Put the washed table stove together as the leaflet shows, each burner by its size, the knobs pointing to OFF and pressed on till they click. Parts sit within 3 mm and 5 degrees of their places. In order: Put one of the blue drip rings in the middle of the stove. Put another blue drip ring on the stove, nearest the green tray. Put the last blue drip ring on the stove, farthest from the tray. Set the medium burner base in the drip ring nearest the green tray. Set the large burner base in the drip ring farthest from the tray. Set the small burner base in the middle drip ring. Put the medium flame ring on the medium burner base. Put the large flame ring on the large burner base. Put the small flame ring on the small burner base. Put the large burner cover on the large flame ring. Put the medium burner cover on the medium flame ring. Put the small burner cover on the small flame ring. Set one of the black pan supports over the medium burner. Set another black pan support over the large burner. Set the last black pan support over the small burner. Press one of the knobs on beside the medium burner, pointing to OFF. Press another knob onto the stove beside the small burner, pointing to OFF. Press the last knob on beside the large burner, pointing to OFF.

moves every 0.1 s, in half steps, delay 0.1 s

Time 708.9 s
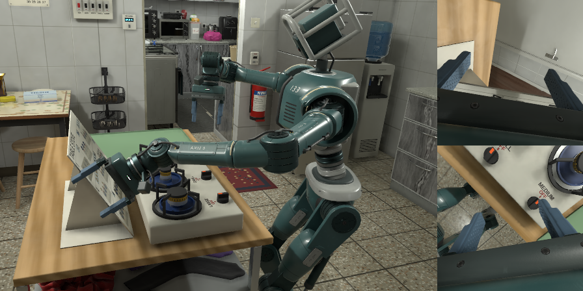C521 R494600575495597475402500520080e513569659 L425618461418550473452414484110e540580456

L559476469503500492500
L577468474505500487500
L588460477505500485500
L595458476505500485500
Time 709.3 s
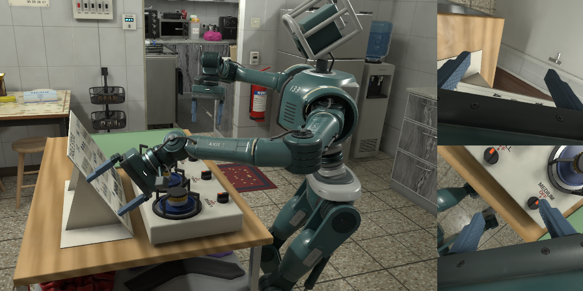C521 R494600575495597475402500520080e513569659 L439613455422557474446418482110e551577450

L598458476506500483500
L598458476506500483500
L597458477505500482500
L597460477505498482500
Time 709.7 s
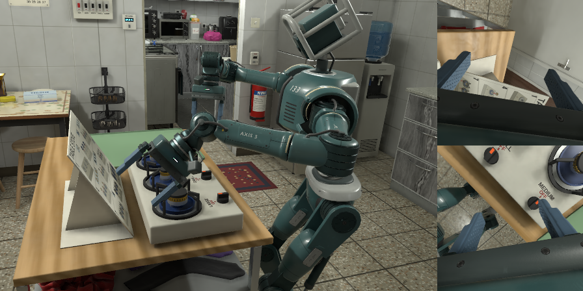C521 R494600575495597475402500520080e513569659 L460603450429566477437425479110e569575444

L590462478506498483500
L583464480505500485500
L564472486505500487500
L543482490503500492500
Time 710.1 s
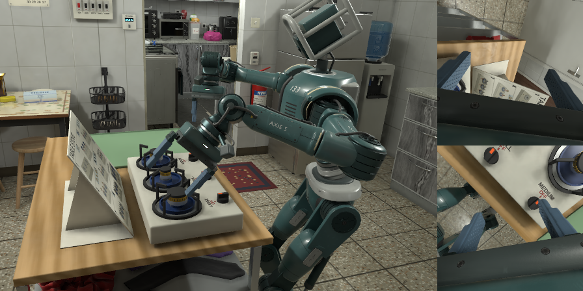C521 R494600575495597475402500520080e513569659 L479595446437575479429433476110e582576443

L521490493
hold
L500500500
hold
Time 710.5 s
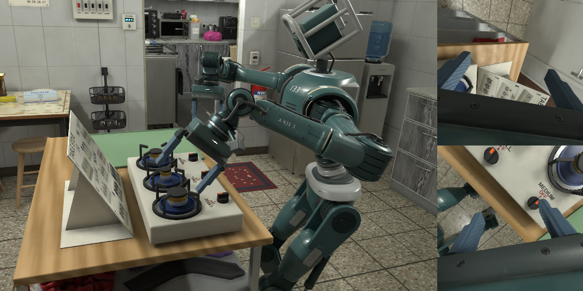C521 R494600575495597475402500520080e513569659 L483594445439576480427436476110e585576443

hold
hold
hold
hold
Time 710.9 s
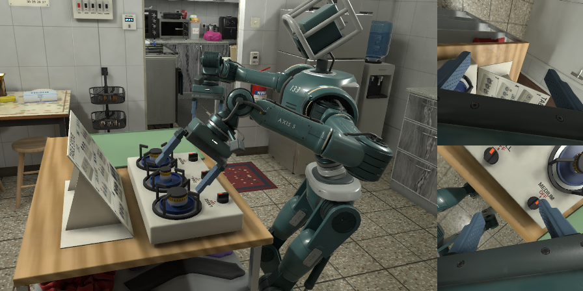C521 R494600575495597475402500520080e513569659 L483594445439577480427436476110e585576443

hold
hold
hold
hold
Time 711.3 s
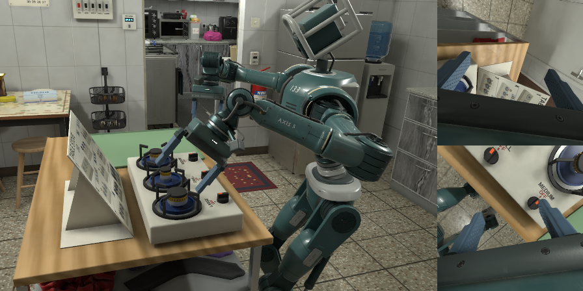C521 R494600575495597475402500520080e513569659 L483594445439577480427436476110e585576443

done
